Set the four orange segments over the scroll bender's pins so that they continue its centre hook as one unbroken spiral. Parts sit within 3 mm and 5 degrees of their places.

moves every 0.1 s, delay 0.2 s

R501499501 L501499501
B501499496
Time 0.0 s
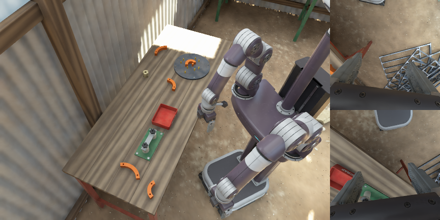C554 R553781429500600500542500409094e583665451 L557779324500600500542500409094e601677352

B505497485
B509494470
B514491455
B517489443
B520487434
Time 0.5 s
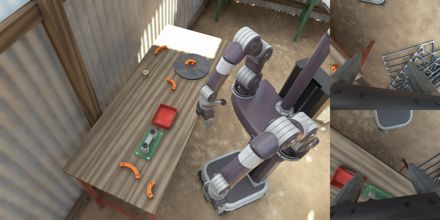C554 R551781434500600500536500407094e582665454 L548779329499600501536501407094e595677354

R500500501 B522485428
B523484425
B522484426
B520486430
B519487438
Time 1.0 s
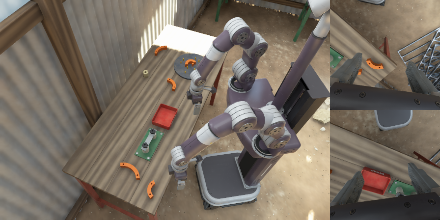C554 R540781459501600500512500401094e577665470 L512780359500600501512501401094e566677370

B516489448
B512492461
B507496475
hold
hold
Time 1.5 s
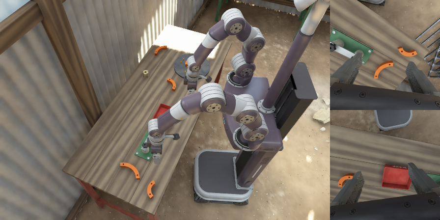C554 R538781481501600500493500400094e576665484 L490779387500600500492500400094e544677390

hold
hold
hold
hold
hold
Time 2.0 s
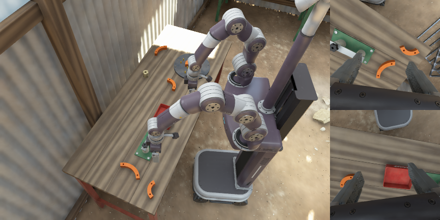C554 R538781481500600500492500400094e576665485 L490779388500600501491501400094e542677391

hold
R501500501500501500497 L501500499500501500496
R499503509500505500500 L500503495500508500500
R495506519500510500493 L498508490500516500490
R490511533500518500500 L497515483500528500500
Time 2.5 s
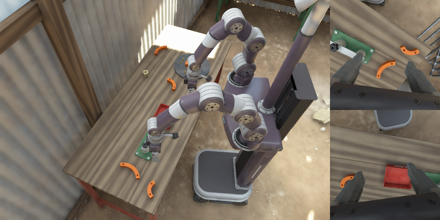C554 R538781481501600500490500400091e575665486 L490780388500600501490501401090e542677391

R486516545500525501491 L496521476500538500491
R485519553501529501500 L495524472500543500500
R485520557501530500492 L494524471499546501491
R484521558501529500500 L495524471499547501500
R484520558502528501492 L495525471500546500490
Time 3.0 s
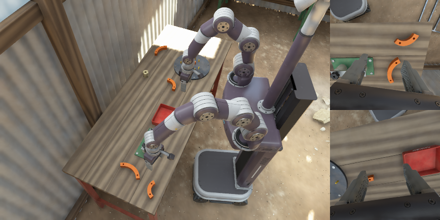C554 R532789502501600499453499412067e567670495 L487790376500600501434501425063e537683385

R484520558502527501500 L495529471500546500500
R484521557501525501493 L495535472500544501497
R485526554501523501500 L496546478499534501500
R486533548502520500500 L498553486499522501500
R490543535502514500500 L500546494500511501500
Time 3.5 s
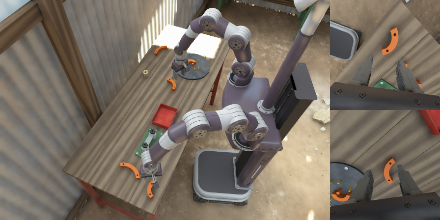C554 R523801531500600499417499444052e556682513 L484806361500600501400500496050e530697375

R495548521501508501500 L501532499
R499541509501504501500 L501516500
R500528503501501501497 L501505500
R500513500501500501497
hold
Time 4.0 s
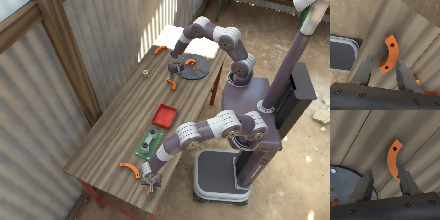C554 R519822544501600499408500460052e548702526 L483824359500600501401500511050e525713372

hold
R501500500
R501500500
hold
hold
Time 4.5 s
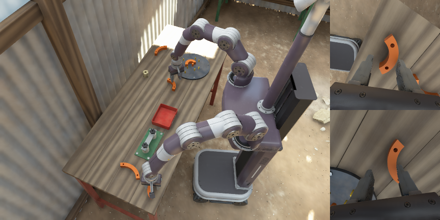C554 R519824544500600500408500460049e547705526 L483824359500600500401500510050e525713372

hold
hold
R502498500 L502498500
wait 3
R494501497 L494499497499500499500
R488505494500499500500 L488499494
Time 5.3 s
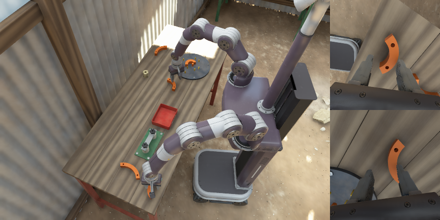C554 R519824544500600500408500460049e547705526 L483824359499600500401499510050e525712372

R490512495 L490506495
R495517498 L495514497
R499517499 L499517499
R501514499 L501514499
R501508500 L501508500
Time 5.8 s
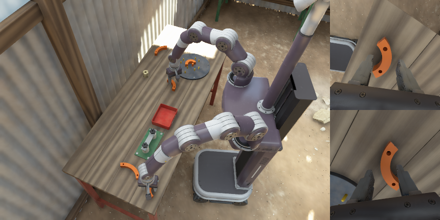C554 R515829543500600500409500459049e544710526 L479827357501600500401501510050e524718371

R501502500 L501502500
hold
hold
R501499500500500500460 L501499500500500500460
R501499500500500500460 L501499500500500500460
